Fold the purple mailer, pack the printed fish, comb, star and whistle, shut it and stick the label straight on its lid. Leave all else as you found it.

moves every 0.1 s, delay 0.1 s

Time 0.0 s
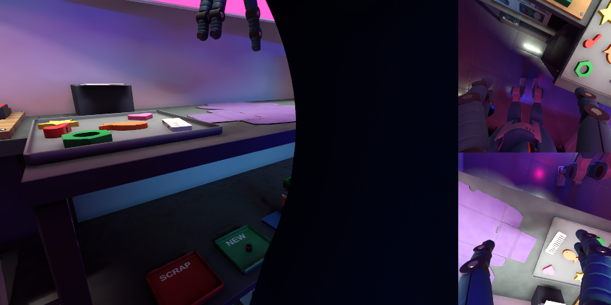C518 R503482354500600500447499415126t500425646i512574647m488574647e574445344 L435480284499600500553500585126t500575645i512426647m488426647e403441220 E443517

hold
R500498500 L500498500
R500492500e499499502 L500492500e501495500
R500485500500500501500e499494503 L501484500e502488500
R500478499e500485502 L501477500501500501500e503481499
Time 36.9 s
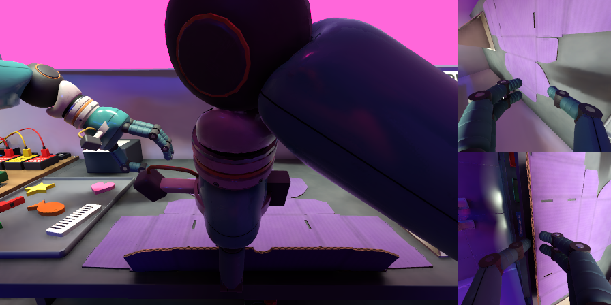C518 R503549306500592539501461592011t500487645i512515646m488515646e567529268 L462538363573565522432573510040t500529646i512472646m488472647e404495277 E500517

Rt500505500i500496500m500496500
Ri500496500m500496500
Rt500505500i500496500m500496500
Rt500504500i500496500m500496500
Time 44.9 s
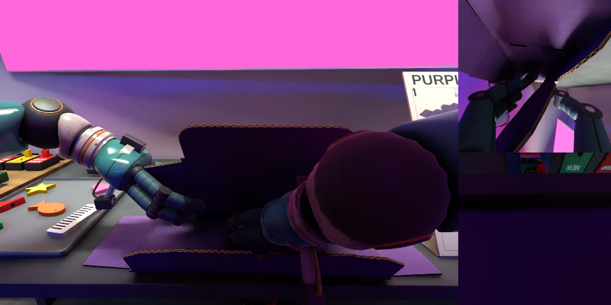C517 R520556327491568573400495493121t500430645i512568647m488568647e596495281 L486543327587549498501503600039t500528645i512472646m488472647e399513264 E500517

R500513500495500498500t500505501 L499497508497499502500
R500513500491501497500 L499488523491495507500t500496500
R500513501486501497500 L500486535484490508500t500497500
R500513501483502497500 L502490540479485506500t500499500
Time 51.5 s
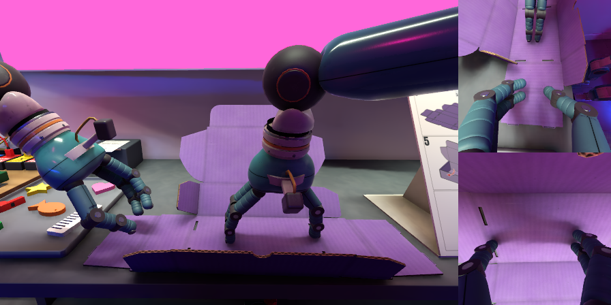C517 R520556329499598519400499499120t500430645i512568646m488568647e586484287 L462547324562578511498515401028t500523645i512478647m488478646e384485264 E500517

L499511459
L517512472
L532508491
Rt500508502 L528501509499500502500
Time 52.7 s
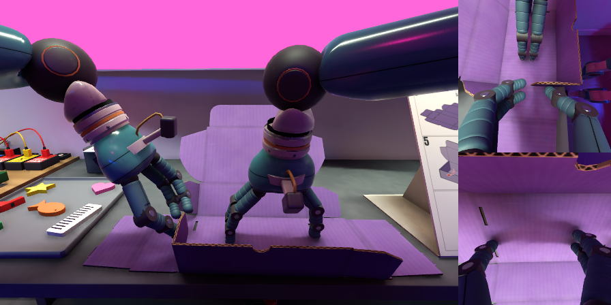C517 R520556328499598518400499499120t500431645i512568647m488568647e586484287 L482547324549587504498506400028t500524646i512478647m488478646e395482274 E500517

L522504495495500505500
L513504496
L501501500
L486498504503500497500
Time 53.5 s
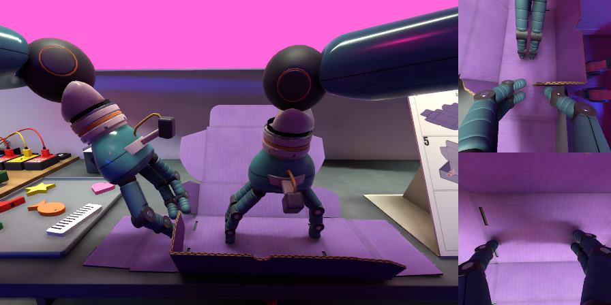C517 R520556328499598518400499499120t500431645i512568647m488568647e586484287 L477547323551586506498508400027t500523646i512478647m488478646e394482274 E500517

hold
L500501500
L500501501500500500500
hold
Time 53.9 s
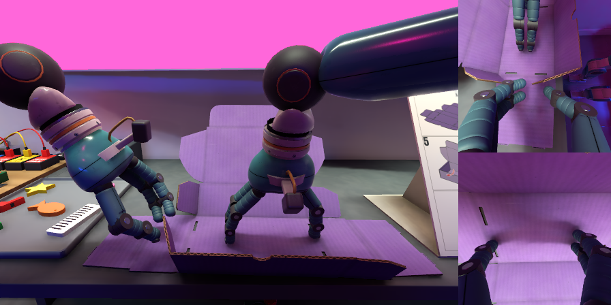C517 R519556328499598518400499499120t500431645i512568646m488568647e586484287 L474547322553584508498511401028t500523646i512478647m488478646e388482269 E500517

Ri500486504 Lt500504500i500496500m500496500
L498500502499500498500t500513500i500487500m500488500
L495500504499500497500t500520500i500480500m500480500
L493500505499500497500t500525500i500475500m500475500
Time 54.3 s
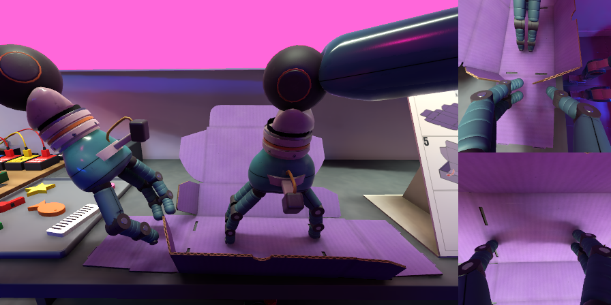C517 R520556328498598518400499499120t500431645i512568647m488568647e586485287 L473547322555583508498510401042t500531646i512471647m488471647e388482269 E500517

Ri500486503 L494500505499500496500t500527500i500473500m500473500
L493501505499500496500t500528500i500472500m500472500
L493501506499500495500t500525499i500476499m500476499
L494502507498500494500t500524494i500473492m500473492
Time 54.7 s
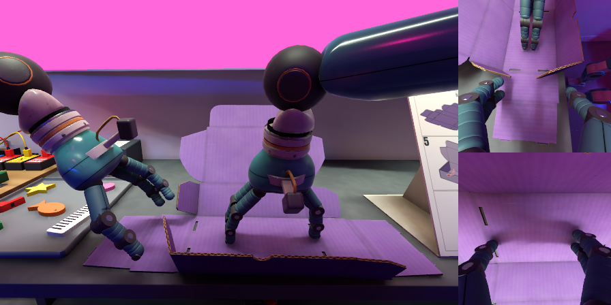C517 R520556328498598518400499499120t500431645i512568647m488568647e586485287 L470547324559580507499509400109t500564646i512438648m488438648e387484267 E500517

L495504507498500493500t500525488i500473487m500473487
L497506508498500492500t500526483i500470483m500470483
L499507508498500492500t500520484i500479487m500479487
L501507507498499493500t500512489
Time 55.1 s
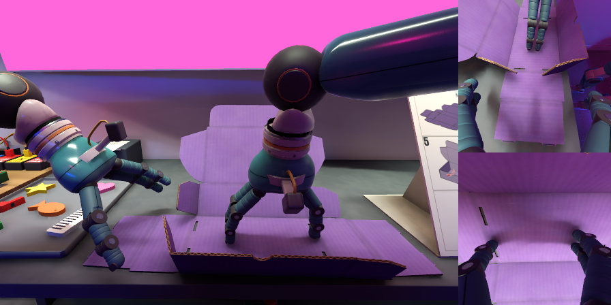C517 R520556328498598518400499499120t500431645i512568647m488568647e586485287 L468548327568573504499507400126t500595633i512404634m488404633e386489265 E500517

L501507507499499494500t500505495
L502506506499500494500
L502506505499500495500
L502505505499500495500
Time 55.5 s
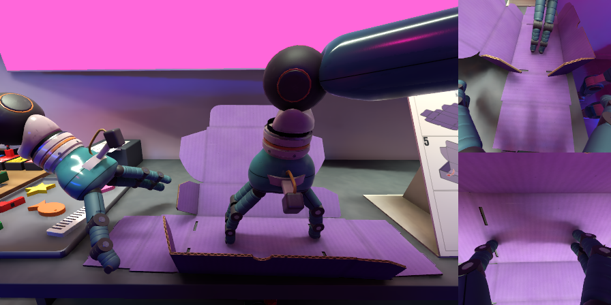C517 R520556328498598518400499499120t500431645i512568647m488568647e586485287 L469551329574567503500505400126t500602626i512398629m488398629e388495265 E500517

L502505505499500496500
L501505504499500496500
L502504504499500497500
L506506502
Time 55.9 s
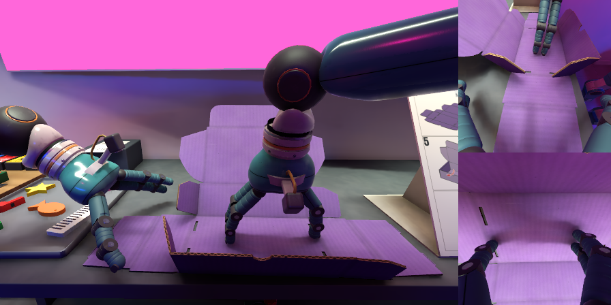C517 R520556328499598518400499499120t500431645i512568647m488568647e586485287 L469553331578562503501503400126t500602626i512398629m488398629e390499265 E500517

L509507501
L506506501
L502503501
Ri500486503
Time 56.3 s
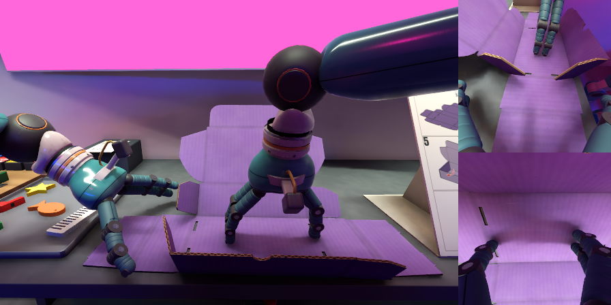C517 R520556328499598518400499499120t500431645i512568647m488568647e586485287 L472555331579562502501503400126t500602626i512398629m488398629e392501266 E500517

hold
L501501500
Rt500508502 L509507500e504501503
L517512500e509505505
L523509500e511505507
L526503500e511503507
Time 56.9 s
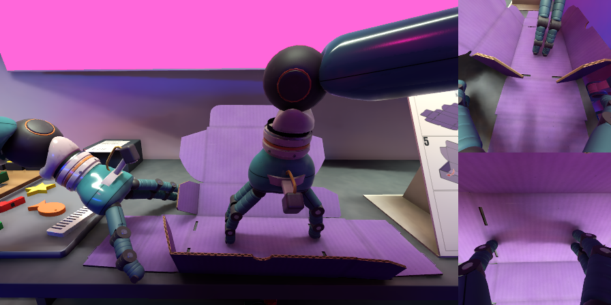C517 R520556328499598518400499499120t500431645i512568647m488568647e586485287 L476557331579562502501503400126t500602626i512398629m488398629e394502267 E500517

Rt500508503 L526500500e511501507
L524501499500499499500e510501507
L515501500e506500504
L506500500e502501501
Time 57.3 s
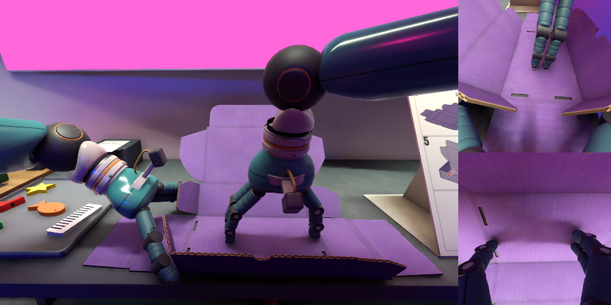C517 R519556328499598518400499499120t500431646i512568647m488568647e586484287 L486558331579561503501503400126t500602626i512397628m488398629e399503271 E500517

Rt500508502 Lt500499500
hold
Ri500487503 Lm500505503
L503497499498501498500m500513508
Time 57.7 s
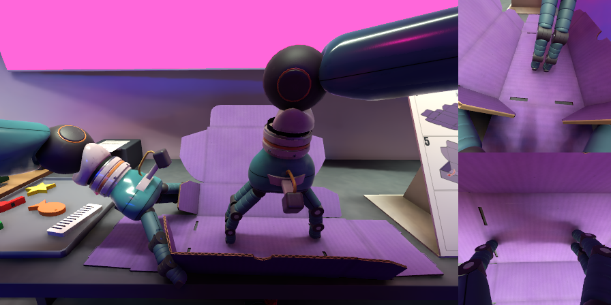C517 R520556328499598518400499499120t500430646i512567647m488568647e586484287 L487558331579561504502503400126t500602626i512396627m488398629e399503270 E500517

L502494498497501496500m500513508
Rt500508502 L502492497496501494500m500512508
Ri500487503 L501492497496501493500m500510507
L501493497497501494500m500512508
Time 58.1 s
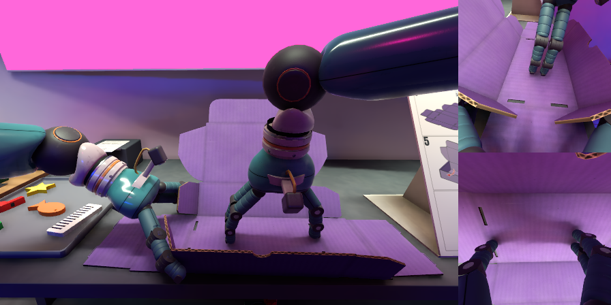C517 R519556328499598518400499499120t500430646i512568646m488568647e586484287 L487556330583555501502498400126t500601626i512396627m488412638e399504269 E500517

L500493498497501495500m500513507
L500494498497500495500t500499501i500502501m500501500
Ri500488504 L501495497497500495500t500492506i500507505m500506502
Lt500483511i500513509m500513504
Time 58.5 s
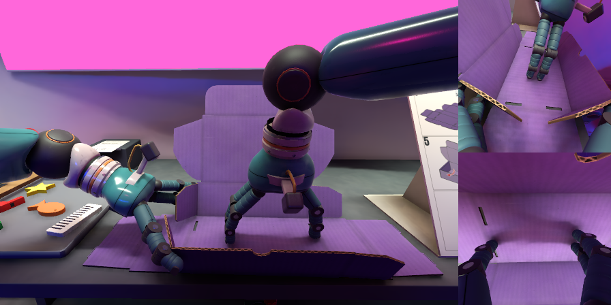C517 R519556328499598518400499499120t500430646i512568646m488568647e586484287 L487553328588548499502494400126t500601626i512399629m488418642e398507268 E500517

Lt500479513i500516511m500523508
Li500513508m500522507
Lt500481510i500520508m500530509
Rt500507502 L502501499500501500500t500483508i500519506m500528507
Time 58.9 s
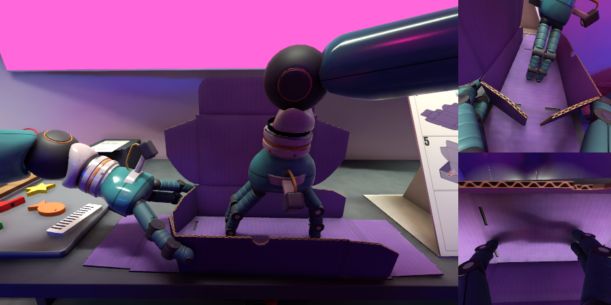C517 R520556328498598518400499499120t500431646i512568647m488568647e586484287 L487552329588547499502493400126t500583638i512415640m488428645e398507267 E500517

Ri500488503 L502501498t500485507i500515505m500528506
Lt500481508i500515506m500533503
Rt500507501i500488502 Li500512505m500535503
R503513496 Lt500480508i500512505m500537502
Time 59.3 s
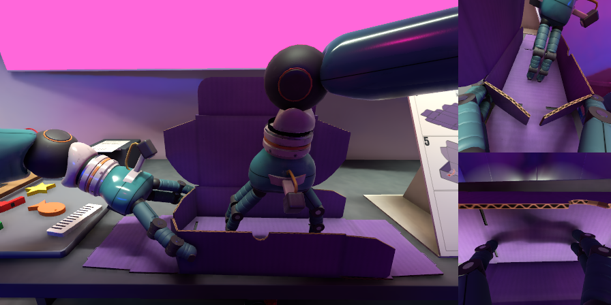C517 R520556328498598518400499498120t500430646i512568647m488568647e587484287 L487552329588547498502493400126t500578642i512432646m488430647e398507267 E500517

R503508496 Lt500480507i500513504
R503501496t500507502 Lt500481507
R502489496 Li500513504
R501479496e502484501 Lt500481506i500512503
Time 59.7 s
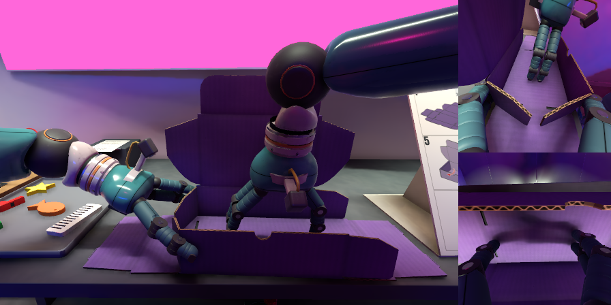C518 R520555327498599517400498499114t500435646i512564647m488568647e587484287 L488551328589546498501493400126t500580642i512434648m488432646e398507267 E500517

R499482498t500497499i500501500
R500494499t500495499i500509498
Rt500495499i500510498
Li500511502m500535502
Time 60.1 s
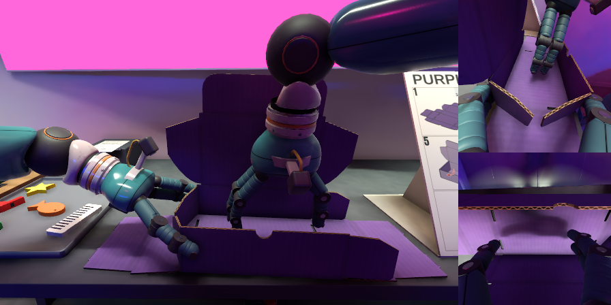C518 R520550326499598517400499499115t500433646i512563648m488568647e588480287 L488551328589546499502494400126t500579642i512435648m488433646e398507267 E500517

R500498499t500505499i500498499m500496500
R501484496t500514499i500489499m500488500 L499507496
R503469490499502501500m500488500 L499507493
R511465480497509504500t500508500i500489500m500488500 L499506489
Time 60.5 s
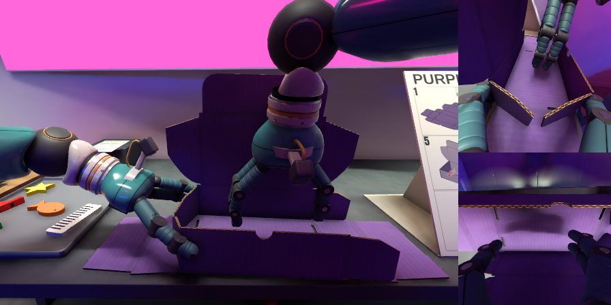C518 R520544325499598517400499499101t500441645i512559647m488560647e588478287 L488551328589546498502494400126t500580642i512436648m488434646e398507267 E500517

R520469471495517508500t500504500i500488500m500488500 L499506485
R526476466493522510500t500504500i500487500m500488500 L499506483499499501500
R528483465492524511500t500505500i500488500m500488500 L499506481t500482507i500511503
R529491469492524511500t500507500i500488500m500488500 L498506481
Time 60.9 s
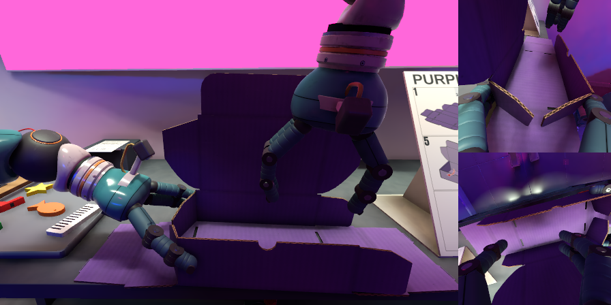C518 R529532312491599512404488526081t500448645i512545646m488546647e602472281 L488551323588547499503494400126t500579642i512436648m488434646e394507265 E500517

R530497475492524512500t500508500i500488500m500488500e541495466 L498506481
R530501480492524512500t500509500i500488500m500488500 L498506482i500513503
R530504484492525511500t500509500i500488500m500488500 L498506484499499501500
R530506488492525511500t500511500i500489500m500488500 L498506487m500536502
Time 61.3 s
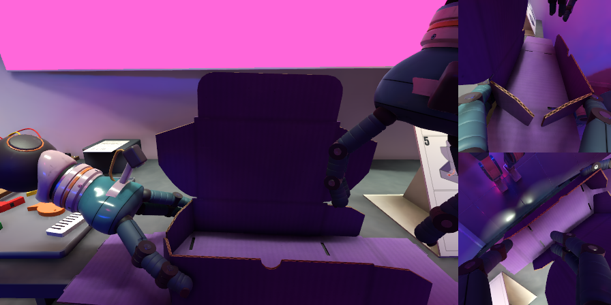C518 R542530301476597507424477561057t500457645i512531647m488532647e620470266 L488551316588547500503494400126t500581641i512436649m488434646e390506261 E500517

R530506492492524512500t500512500i500495500m500495500 L499506491e496499497
R530506495492524512500t500512500i500496500m500495500 Le498499499
R530506497492525511500t500511500 L499506497
R528510497492526511500t500507498i500492498m500492498
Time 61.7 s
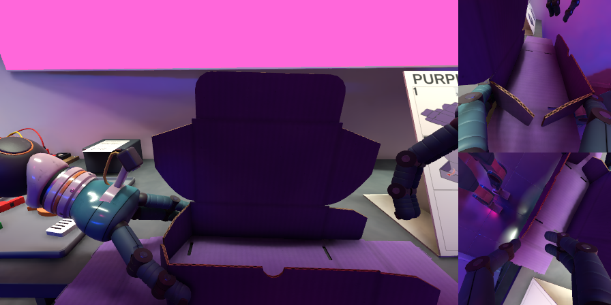C518 R555532298462592507456475586035t500471645i512523647m488523647e632468249 L488551313588547501504494400126t500581641i512437649m488434647e388505259 E500517

R523516496493524511500t500502500i500499500m500499500
R512523496494520509500t500505499i500496499m500496499
R502529496495516507500t500513496i500492497m500492497
R496528496497511505500t500501500i500501500m500501500
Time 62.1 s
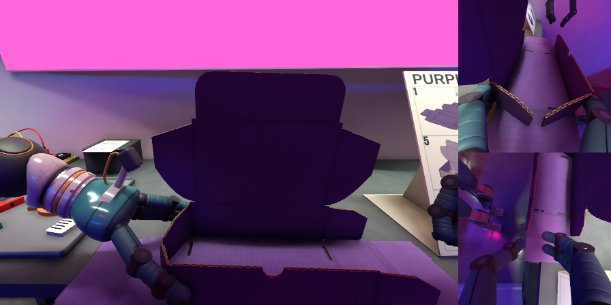C518 R562540297453587513491480598024t500478644i512519646m488519646e637465237 L488551313588547501504494400126t500581641i512437649m488434647e388505259 E500517

R495521497498507503500t500497502i500505502m500505502 Lm500537502
R497512498499504502500m500507502
hold
Ri500501500
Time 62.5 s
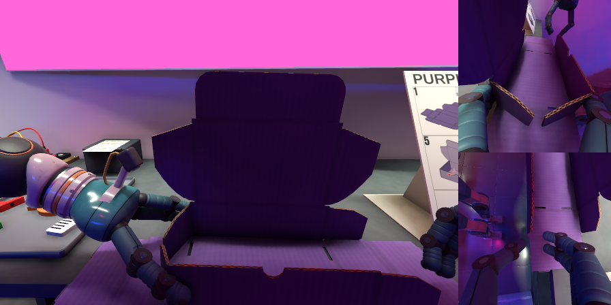C518 R561548296450585515501483599027t500478645i512521647m488521647e638470237 L488551313588547501504494400126t500581641i512437649m488434647e388505259 E500517

hold
hold
R497501499
R492501498
R483501499500501500500e496504511
